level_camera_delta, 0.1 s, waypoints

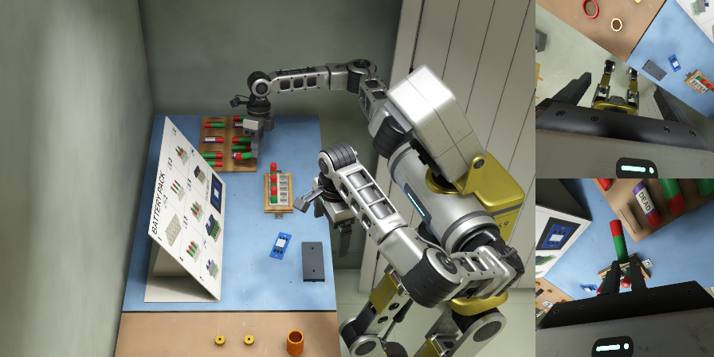R -25 1394 1535, -4 96 -29, 39 28 88, 17. L 140 1149 1011, 0 100 0, -36 0 93, 110. Base. Camera 1484, 0 70 71, 100 0 0

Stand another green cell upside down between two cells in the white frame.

R502493492494506494496 L500500500
